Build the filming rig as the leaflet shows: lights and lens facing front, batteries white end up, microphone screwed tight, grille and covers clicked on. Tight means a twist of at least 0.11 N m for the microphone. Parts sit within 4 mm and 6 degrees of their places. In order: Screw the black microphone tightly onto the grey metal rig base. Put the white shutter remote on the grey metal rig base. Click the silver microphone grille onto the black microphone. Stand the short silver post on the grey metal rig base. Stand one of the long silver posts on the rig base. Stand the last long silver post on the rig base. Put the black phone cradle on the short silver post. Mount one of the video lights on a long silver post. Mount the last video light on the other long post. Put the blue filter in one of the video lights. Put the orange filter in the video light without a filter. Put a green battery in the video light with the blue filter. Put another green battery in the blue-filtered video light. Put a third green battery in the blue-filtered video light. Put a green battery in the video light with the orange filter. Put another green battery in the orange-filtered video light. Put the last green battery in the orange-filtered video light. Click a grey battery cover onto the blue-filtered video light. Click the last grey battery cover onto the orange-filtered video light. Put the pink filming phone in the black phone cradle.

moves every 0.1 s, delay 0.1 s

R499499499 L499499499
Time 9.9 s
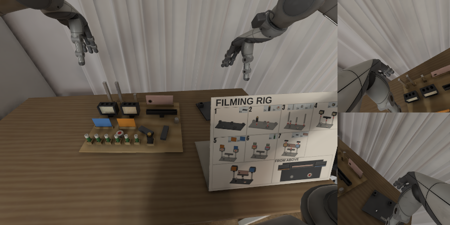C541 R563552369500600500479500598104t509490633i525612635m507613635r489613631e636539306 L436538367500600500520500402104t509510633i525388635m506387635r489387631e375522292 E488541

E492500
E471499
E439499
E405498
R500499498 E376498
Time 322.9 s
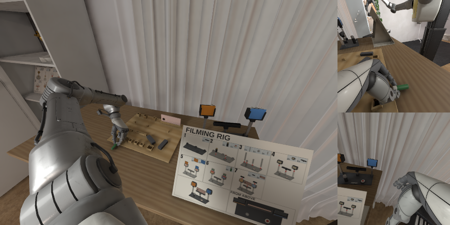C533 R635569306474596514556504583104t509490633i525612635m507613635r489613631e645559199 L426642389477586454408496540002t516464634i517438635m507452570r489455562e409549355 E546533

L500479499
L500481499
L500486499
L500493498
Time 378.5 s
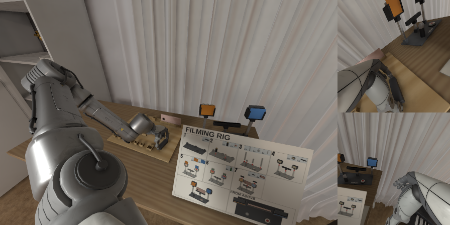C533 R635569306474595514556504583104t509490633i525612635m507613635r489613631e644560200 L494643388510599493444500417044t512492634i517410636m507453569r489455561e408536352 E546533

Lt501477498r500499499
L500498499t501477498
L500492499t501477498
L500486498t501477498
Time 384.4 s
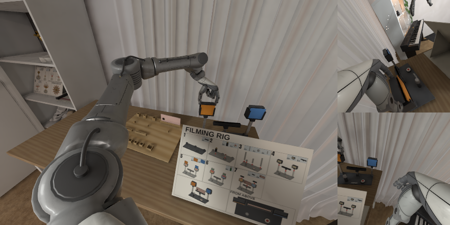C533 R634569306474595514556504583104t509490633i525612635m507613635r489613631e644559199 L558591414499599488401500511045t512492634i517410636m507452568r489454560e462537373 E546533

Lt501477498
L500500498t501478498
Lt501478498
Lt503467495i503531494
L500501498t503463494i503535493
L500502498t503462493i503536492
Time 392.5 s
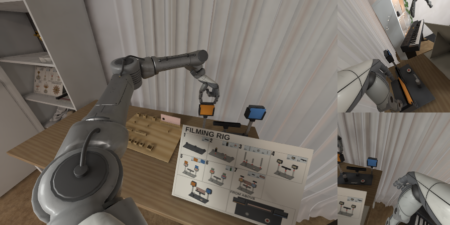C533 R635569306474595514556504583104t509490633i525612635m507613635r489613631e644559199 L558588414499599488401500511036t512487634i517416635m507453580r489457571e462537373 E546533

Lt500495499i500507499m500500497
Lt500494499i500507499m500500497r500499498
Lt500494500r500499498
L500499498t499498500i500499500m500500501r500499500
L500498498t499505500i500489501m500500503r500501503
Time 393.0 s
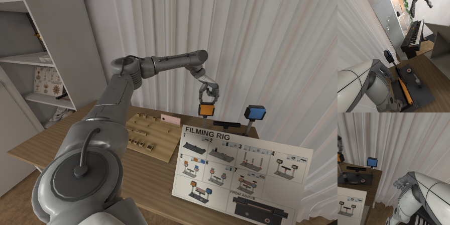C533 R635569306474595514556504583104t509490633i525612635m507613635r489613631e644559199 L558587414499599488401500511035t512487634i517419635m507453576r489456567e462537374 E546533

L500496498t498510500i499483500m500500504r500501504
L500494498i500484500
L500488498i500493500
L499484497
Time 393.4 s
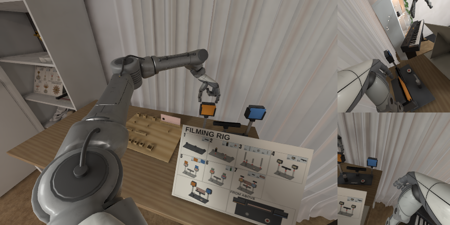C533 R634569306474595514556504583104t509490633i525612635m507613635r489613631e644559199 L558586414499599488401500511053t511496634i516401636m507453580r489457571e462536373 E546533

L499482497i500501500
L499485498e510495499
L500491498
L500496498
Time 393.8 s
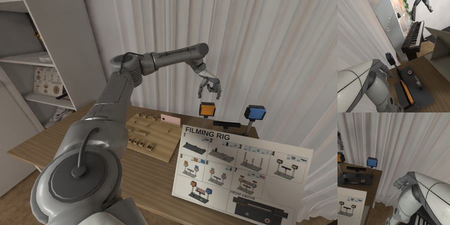C533 R635569306474595514556504583104t509490633i525612635m507613635r489613631e644559199 L558580414499599489401500511053t511497634i516402636m507453580r489457571e463533373 E546533

hold
hold
hold
hold
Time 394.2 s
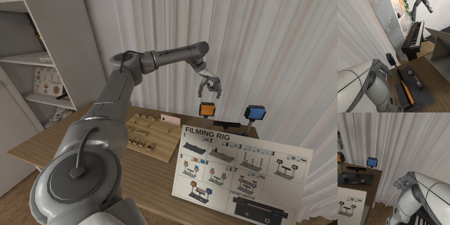C533 R634569306474595514556504583104t509490633i525612635m507613635r489613631e644559199 L558580414499599488401500511053t511497634i516402636m507453580r489457571e463533373 E546533

Lt500502500i501497500m499500507
Lt499506500i504492500m498493527
Lt498510500i506489500m499467548
Lt498510499i507491499m498442544
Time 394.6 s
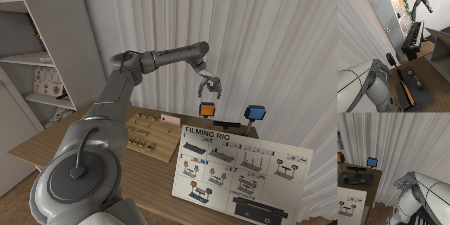C533 R634569306474595514556504583104t509490633i525612635m507613635r489613631e644559199 L558580414499599488401500511063t510502634i519395636m507450601r489457571e463533373 E546533

Li505495499m501446523
Lm504468504
Lm502488499
Lt500501500
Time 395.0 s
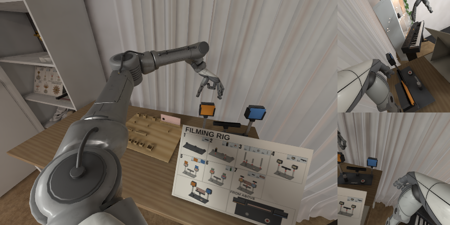C533 R634569306474595514556504583104t509490633i525612635m507613635r489613631e644559199 L558580414499599488401500511103t509509633i525391636m506390635r489457571e463533373 E546533

L498500499500499500500t501496501i501499500m500503500
L491502501501496500500t501492501i501503500m500508501
L482504505501492500500t502489500i500506499m500511500
L473505509501486500500t501492500i500509499m500511500
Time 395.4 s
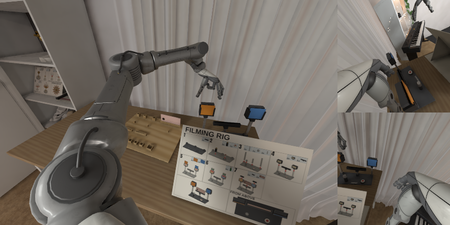C533 R634569306474595514556504583104t509490633i525612635m507613635r489613631e644559199 L555580415499599489400500508095t510505634i526393636m507394636r489457571e458533372 E546533

L468506511502482501500i500509500m500510500
L468507511502481501500t501497499i500509500m500510500
L471507510502481501500t501494500i500510500m500510500
L473507509502481501500t501491500i500510500m500511500
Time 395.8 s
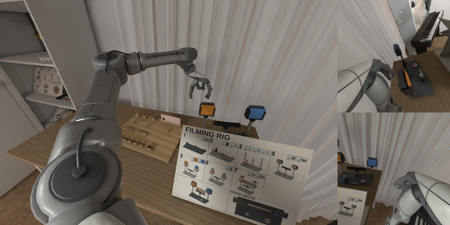C533 R635569306474595514556504583104t509490633i525612635m507613635r489613631e644559199 L543583421501600491402499483073t511496634i526406635m507408635r489457571e445532370 E546533

L474506508502480501500t502490500i500510500m500511500
L474506508502480501500t502489500i500511500m500511500
L474505508502481501500t502489500i500511500m500510500e486497494
L475506508502481501500t502490500i500511500m500510500
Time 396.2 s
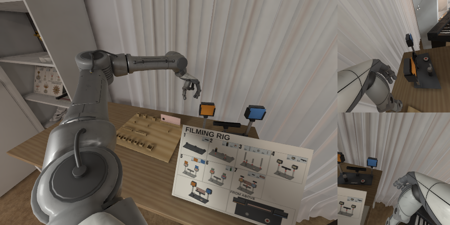C533 R635569306474595514556504583104t509490633i525612635m507613635r489613631e644560199 L532586425501600493411498455046t513484634i526420635m507422636r489457571e435530366 E546533

L475506508502481501500t502490500i500505500m500505500
L475508508502480501500t502490500i500505500m500504500
L475509509502480501500t499500500i500502500
L475511509502481501500t500492498i499508499m500507498r500500498
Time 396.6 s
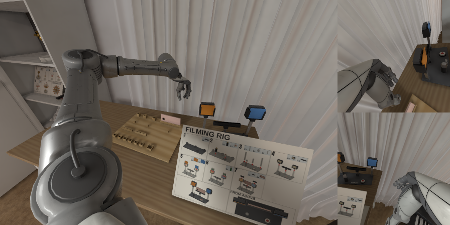C533 R635569306474595514556504583104t509490633i525612635m507613635r489613631e644559199 L522589430502600496427499432026t515471634i526428636m507430636r489457571e428530363 E546533

L475515509502481502500t500499500i500502500m500501500r500500501
L476520508502481502500t500497500r500500501
L477527507502481501500i501500500m500499500r500500501
L479537506502484501500t501488497i499507498m500505498r500500498
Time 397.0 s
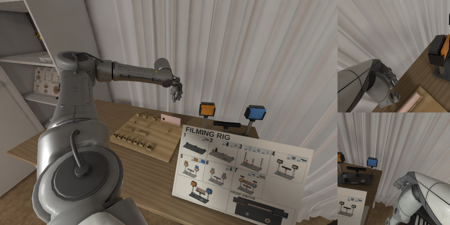C533 R635569306474595514556504583104t509490633i525612635m507613635r489613631e644559199 L513595434500600498445499416021t515469634i525432635m507432635r489457572e425531362 E546533

L484544505501489501500t500500501i500499500m500499500r500500499
L490547503t500502501i500497501r500500501
L495543500501498500500r500500501e511515509
L499533498e511512508
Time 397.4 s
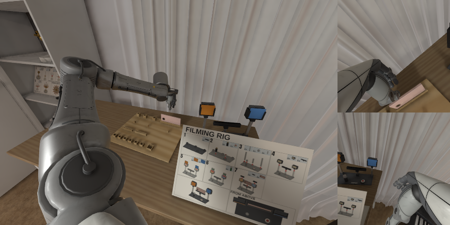C533 R635569306474595514556504583104t509490633i525612635m507613635r489613631e644559199 L506615437499600499460499408019t516467634i526432636m507432635r489457571e425537363 E546533

L500520498
L499509498
hold
L500499498
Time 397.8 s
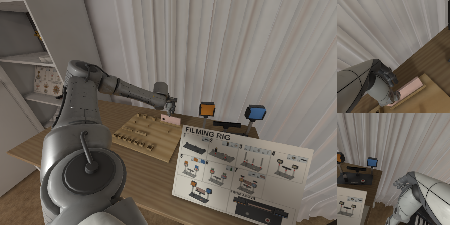C533 R635569306474595514556504583104t509490633i525612635m507613635r489613631e644559199 L506623437500600500461500408020t516468634i526431636m507431635r489457571e426539364 E546533

hold
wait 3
L501499498
hold
hold
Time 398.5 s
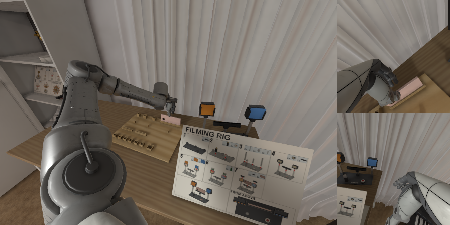C533 R635569306474595514556504583104t509490633i525612635m507613635r489613631e644559199 L506622437500600500461500408020t516468634i526431636m507431635r489457571e426539364 E546533

hold
L499508499
L498517499
L499520499
L499516499
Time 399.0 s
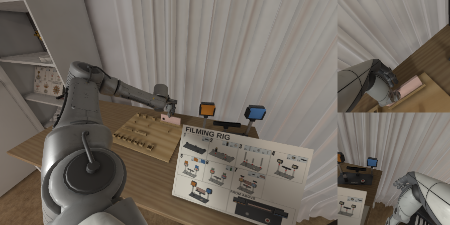C533 R635569306474595514556504583104t509490633i525612635m507613635r489613631e644559199 L506627437500600500461500408020t516468634i526431636m507431635r489457571e427541365 E546533

L500508498
hold
L500499498
hold
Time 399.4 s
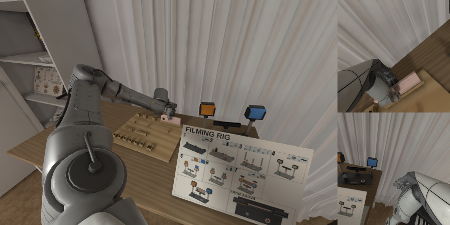C533 R635568306474595514556504583104t509490633i525612635m507613635r489613631e644559199 L506630437500600500461500408020t516468634i526431636m507431635r489457571e428542366 E546533

Lt500499500i500503500m500501500
Lt501495500i500506500m500505500
Li500506499
Lt501496500i500507499m500505500
Lt501496500i500505500m500505500
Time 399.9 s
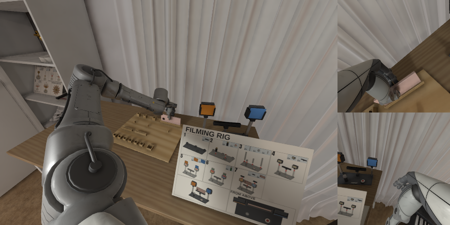C533 R635569306474595514556504583104t509490633i525612635m507613635r489613631e644559199 L506630437500600500461500408010t516463634i526437635m507436635r489457571e428543366 E546533

Li500504500m500505500
Lt500501500i500499500m500505500
Lt500499500i500502500m500501500
Lt501490497i499505498m500503498r500500499
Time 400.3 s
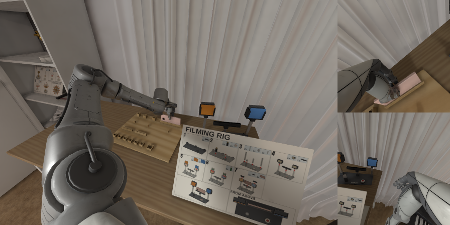C533 R635569306474595514556504583104t509490633i525612635m507613635r489613631e644559199 L506630437500600500461500408006t516463635i526440635m507441636r489457571e428542366 E546533

Lt502481494i498509497m500506496r500500497
Lt502478492i497510496m499509495r500500497
Lt502479492r500500497
Lt502479492i498511495m499510495r500500497
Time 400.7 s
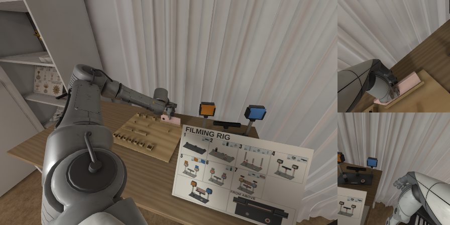C533 R635569306474595514556504583104t509490633i525612635m507613635r489613631e644559199 L506630437500600500461500408003t517460634i525441635m507441635r489457568e428542365 E546533

Lt502480492r500500497
Lt502480492i498511496r500500497
Lt502480492r500499497
Lt502480492r500499497
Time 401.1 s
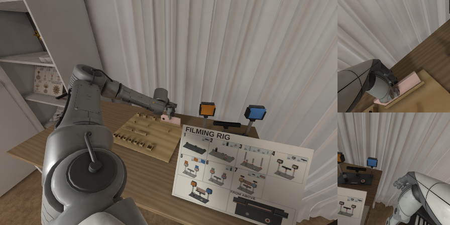C533 R635569306474595514556504583104t509490633i525612635m507613635r489613631e644559199 L506631437500600500461500408003t517460634i526441635m507441635r489456564e428542366 E546533

Lt502480492r500499497
Lt502480492r500499498
Lt502480492
L500498498t502480492r500498499
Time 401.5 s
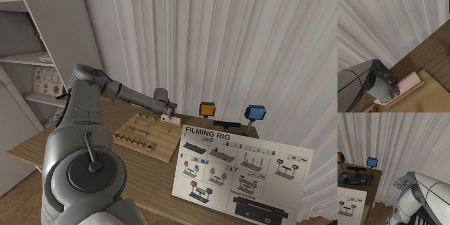C533 R635569306474595514556504583104t509490633i525612635m507613635r489613631e644559199 L506630437500600500461500408003t517460634i526441636m507441635r489455561e428542365 E546533

L500494498t501480492
L500490498t501480492
L500484498t501480492
L500481498t501480492
L499482498t501480492
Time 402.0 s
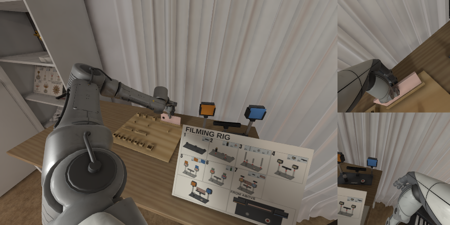C533 R635569306474595514556504583104t509490633i525612635m507613635r489613631e644559199 L506626437500600500461500408003t517460634i526441636m507441635r489453560e426540364 E546533

L500486498t501480492
L500492498t501480492
Lt501480492
Lt501480492
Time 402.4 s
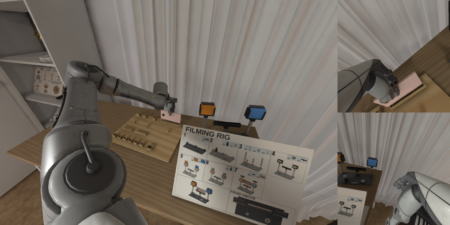C533 R635569306474595514556504583104t509490633i525612635m507613635r489613631e644559199 L506622437500600500461500408003t517460634i526441636m507441635r489453560e426539364 E546533

Lt501480492
L500497499t501480492
L500490499t501480492
L500481498t501480492
L500467498500500500500t501480492
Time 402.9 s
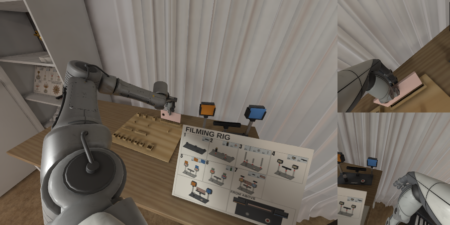C533 R635569306474596514556504583104t509490633i525612635m507613635r489613631e644559199 L506620437500600500461500408003t517460634i526441636m507441635r489453560e425538363 E546533

L500456498t501480492
L500447498t501480492
L500443498t501480492e502485497
L503441497t501480492e505486499
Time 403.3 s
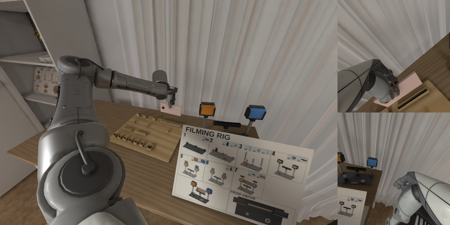C533 R635569306474595514556504583104t509490633i525612635m507613635r489613631e644559199 L505602437500600500461500408003t517460634i526441636m507441635r489453560e423532360 E546533

L507442495501499500500t501480492e508488501
L516446492502498500500t501480492
L527451488502497500500t501480492
L539462484502496500500t501480493
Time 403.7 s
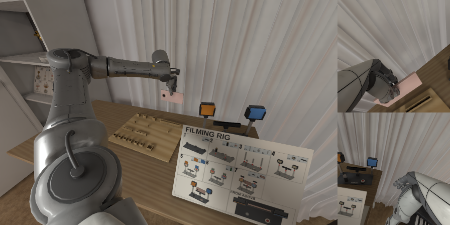C533 R635569306474596514556504583104t509490633i525612635m507613635r489613631e644559199 L510579435501600502462502407003t517460634i526441636m507441635r489453560e425527360 E546533

L547473481503496500500t501480493
L552483479503496500500t501480492
L553489478503495500500t501480492e544497516
L553492478504495499500t501480492e547496514
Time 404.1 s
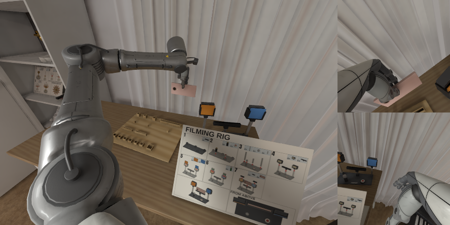C533 R635569306474596514556504583104t509490633i525612635m507613635r489613631e644559199 L529569428501600506468506405003t517460634i526441636m507441635r489453560e439525366 E546533

L553492478504495499500t500480492
L554493477504496499500t500480492
L554493477503496499500t500480492
L553493478503495500500t500480492
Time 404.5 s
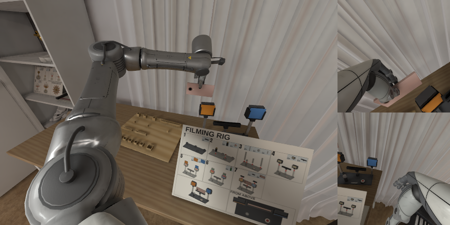C533 R635569306474596514556504583104t509490633i525612635m507613635r489613631e644559199 L551567420501599511475511404003t517460634i526441636m507441635r489453560e458524370 E546533

L553493478504495500500t500480492e558498502
L553497477504496499500t500480492e558499499
L552501478504496499500t500480492e557503496
L547515480503496499500t500480492
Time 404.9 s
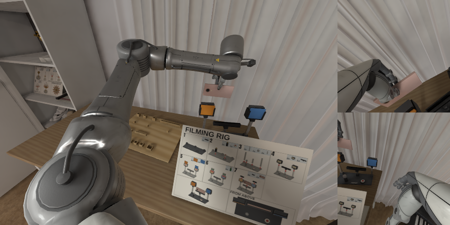C533 R634569306474596514556504583104t509490633i525612635m507613635r489613631e644559199 L573565411501599515481515403003t517460634i526441636m507441635r489453560e480523369 E546533

L540529483503497499500t500480492
L527543488502498499500t500480492
L515551492t500480493m499509496e522528502
L505553496t500480493e514530504
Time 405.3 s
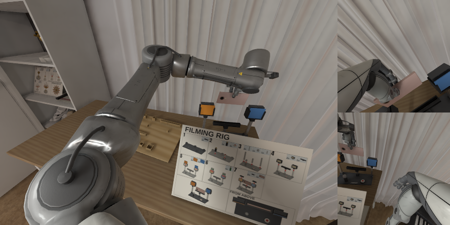C533 R634569306474595514556504583104t509490633i525612635m507613635r489613631e643559200 L587576406501598518486518403003t517460634i526441636m507441635r489453560e492529369 E546533

L501550497501500500500t500480492e508530504
L499542498t500480492e506526503
L500532497t500480492e507519501
L499519498t500481492
